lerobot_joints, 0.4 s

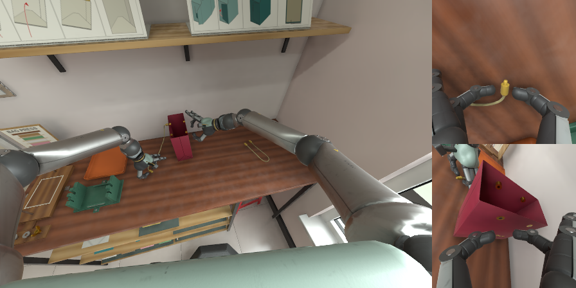R joints 63 21 -74 63 -33 14 92, 709 75 173, 29 83 -47, 73 12 67, 27, tips 0 -23 129, 23 100 131, 0 22 131, -23 100 131. L joints 75 43 -104 75 -60 -4 89, 578 325 0, 6 -3 -100, -85 53 -7, 26, tips 0 22 127, 23 -102 130, 0 -21 131, -23 -102 130. Torso joints 819. Base. Camera 132 -6 722, 65 -6 -76, -9 -100 0
{"right_j1.pos": 63.4, "right_j2.pos": 20.9, "right_j3.pos": -74.0, "right_j4.pos": 63.5, "right_j5.pos": -33.5, "right_j6.pos": 14.1, "right_j7.pos": 92.4, "right_grip.pos": 21, "right_thumb_x.pos": 0.0, "right_thumb_y.pos": -23.0, "right_thumb_z.pos": 129.1, "right_index_x.pos": 23.0, "right_index_y.pos": 100.3, "right_index_z.pos": 131.3, "right_middle_x.pos": 0.0, "right_middle_y.pos": 21.6, "right_middle_z.pos": 130.6, "right_ring_x.pos": -23.0, "right_ring_y.pos": 100.3, "right_ring_z.pos": 131.3, "left_j1.pos": 75.4, "left_j2.pos": 43.5, "left_j3.pos": -104.3, "left_j4.pos": 74.8, "left_j5.pos": -59.7, "left_j6.pos": -4.5, "left_j7.pos": 89.4, "left_grip.pos": 20, "left_thumb_x.pos": 0.0, "left_thumb_y.pos": 22.0, "left_thumb_z.pos": 127.1, "left_index_x.pos": 23.0, "left_index_y.pos": -101.9, "left_index_z.pos": 129.6, "left_middle_x.pos": 0.0, "left_middle_y.pos": -21.3, "left_middle_z.pos": 130.9, "left_ring_x.pos": -23.0, "left_ring_y.pos": -101.9, "left_ring_z.pos": 129.5, "t1.pos": 818.7, "forward.pos": 0.0, "left.pos": 0.0, "turn_left.pos": 0.0}

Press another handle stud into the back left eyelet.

{"right_j1.pos": 63.4, "right_j2.pos": 20.7, "right_j3.pos": -74.0, "right_j4.pos": 63.2, "right_j5.pos": -33.5, "right_j6.pos": 14.3, "right_j7.pos": 92.3, "right_grip.pos": 22, "right_thumb_x.pos": 0.0, "right_thumb_y.pos": -23.1, "right_thumb_z.pos": 129.0, "right_index_x.pos": 23.0, "right_index_y.pos": 103.8, "right_index_z.pos": 127.7, "right_middle_x.pos": 0.0, "right_middle_y.pos": 21.7, "right_middle_z.pos": 130.6, "right_ring_x.pos": -23.0, "right_ring_y.pos": 103.8, "right_ring_z.pos": 127.7, "left_j1.pos": 75.1, "left_j2.pos": 43.5, "left_j3.pos": -104.4, "left_j4.pos": 74.5, "left_j5.pos": -59.2, "left_j6.pos": -4.3, "left_j7.pos": 88.9, "left_grip.pos": 14, "left_thumb_x.pos": 0.0, "left_thumb_y.pos": 19.1, "left_thumb_z.pos": 129.1, "left_index_x.pos": 23.0, "left_index_y.pos": -101.7, "left_index_z.pos": 129.6, "left_middle_x.pos": 0.0, "left_middle_y.pos": -16.2, "left_middle_z.pos": 130.9, "left_ring_x.pos": -23.0, "left_ring_y.pos": -101.7, "left_ring_z.pos": 129.6, "t1.pos": 818.2, "forward.pos": 0.1, "left.pos": -0.1, "turn_left.pos": 0.0}
